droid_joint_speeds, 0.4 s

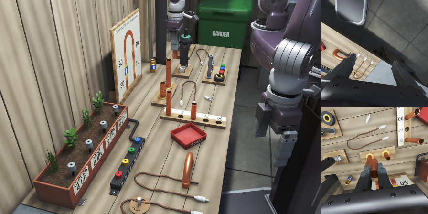R joints 27 29 21 103 0 27 -3, 393 -355 253, -1 1 -100, 40 92 0, 20. L joints 39 14 25 118 0 24 -39, 301 380 289, 1 0 -100, 0 100 0, 94. Torso joints 865. Base. Camera 628 869 744, -12 -83 -55, -99 14 0

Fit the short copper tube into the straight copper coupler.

[0.17, 0.20, -0.12, -0.31, 0.00, 0.23, -0.17, 1.00, 0.00, 0.00, 0.00, 0.00, 0.00, 0.00, 0.00, 0.00, 0.000, 0.000, 0.000, 0.000]
